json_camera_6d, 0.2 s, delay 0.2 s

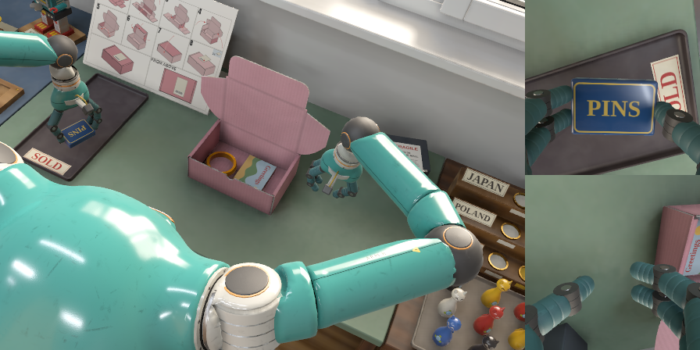R 148 29 1244, -16 45 88, -88 -47 8, 32, tips 0 -25 145, 12 23 146, -12 24 146. L -461 -113 1352, -10 65 75, -71 48 -51, 69, tips 0 45 145, 12 -42 147, -12 -41 147. Base. Camera 1861, 11 -63 -77
{"right": {"position": [0.148, 0.029, 1.244], "rotation": [-0.450, 0.761, -0.468, -0.878, -0.473, 0.076], "gripper": 0.032, "thumb": [0.000, -0.025, 0.145], "index": [0.012, 0.023, 0.146], "middle": [-0.012, 0.024, 0.146]}, "left": {"position": [-0.461, -0.113, 1.352], "rotation": [0.698, 0.586, -0.413, -0.709, 0.482, -0.514], "gripper": 0.069, "thumb": [0.000, 0.045, 0.145], "index": [0.012, -0.042, 0.147], "middle": [-0.012, -0.041, 0.147]}, "base": [0.000, 0.000, 0.000]}

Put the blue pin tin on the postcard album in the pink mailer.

{"right": {"position": [0.148, 0.029, 1.244], "rotation": [-0.450, 0.761, -0.468, -0.878, -0.473, 0.075], "gripper": 0.032, "thumb": [0.000, -0.025, 0.145], "index": [0.012, 0.023, 0.146], "middle": [-0.012, 0.024, 0.146]}, "left": {"position": [-0.419, -0.134, 1.325], "rotation": [0.772, 0.494, -0.401, -0.634, 0.548, -0.545], "gripper": 0.054, "thumb": [0.000, 0.024, 0.142], "index": [0.012, -0.024, 0.145], "middle": [-0.012, -0.023, 0.144]}, "base": [0.000, 0.000, 0.000]}
